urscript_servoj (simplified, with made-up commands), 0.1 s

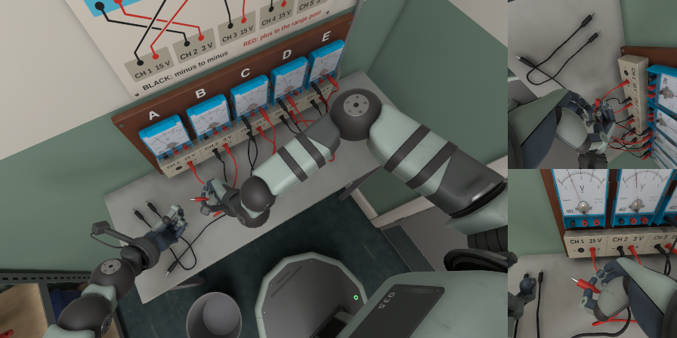R joints 87 6 70 96 55 50 49, 523 71 85, 31 65 -70, 78 -59 -21, 1, tips 14 28 90, 16 47 92, 5 38 53, -9 36 47. L joints 113 51 39 107 5 -19 76, 512 118 168, 28 -96 -5, -3 -6 100, 11, tips 14 -23 90, 14 -56 91, 5 -36 62, -9 -34 56. Torso joints 759. Base. Camera 290 88 762, 29 -24 -93, -66 -75 -1
right: servoj([1.5232, 0.1108, 1.2251, 1.6816, 0.9683, 0.8769, 0.8584])
right: rq_move(251)
right: set_thumb([0.014, 0.028, 0.090])
right: set_index([0.016, 0.047, 0.092])
right: set_middle([0.005, 0.038, 0.053])
right: set_ring([-0.009, 0.036, 0.047])
left: servoj([1.9679, 0.8931, 0.6750, 1.8641, 0.0897, -0.3303, 1.3280])
left: rq_move(220)
left: set_thumb([0.014, -0.023, 0.090])
left: set_index([0.014, -0.056, 0.091])
left: set_middle([0.005, -0.036, 0.062])
left: set_ring([-0.009, -0.034, 0.056])
set_torso([0.759])
set_base([0.000, 0.000, 0.0000])

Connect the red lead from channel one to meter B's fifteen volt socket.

right: servoj([1.5062, 0.2037, 1.3425, 1.7517, 1.1110, 0.8503, 1.1073])
right: rq_move(255)
right: set_thumb([0.017, 0.044, 0.081])
right: set_index([0.019, 0.031, 0.081])
left: servoj([1.9680, 0.8940, 0.6745, 1.8645, 0.0897, -0.3303, 1.3274])
left: rq_move(218)
left: set_thumb([0.014, -0.022, 0.090])
left: set_index([0.014, -0.057, 0.091])
left: set_middle([0.005, -0.036, 0.061])
left: set_ring([-0.009, -0.034, 0.055])
set_base([0.000, 0.000, -0.0001])
